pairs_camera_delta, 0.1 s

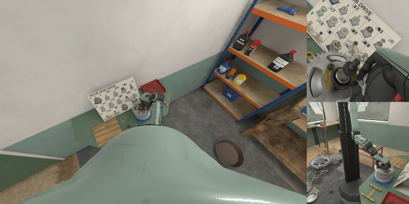R -77 20 985, -5 48 87, -72 -62 30, 5, tips 22 39 129, 24 74 131, 8 52 85, -13 50 75. Base. Head -3 58. Camera 992, 0 -53 -85

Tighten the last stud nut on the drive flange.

position x=-1 y=+0 z=+1 rotation rx=+0.0 ry=-9.5 rz=-15.3 thumb thumb_x=+0 thumb_y=+0 thumb_z=+0 index index_x=+0 index_y=+0 index_z=-1 middle middle_x=+0 middle_y=+0 middle_z=+4 ring ring_x=+0 ring_y=-1 ring_z=+4 | base forward=+0 left=+0 turn_left=+0.0
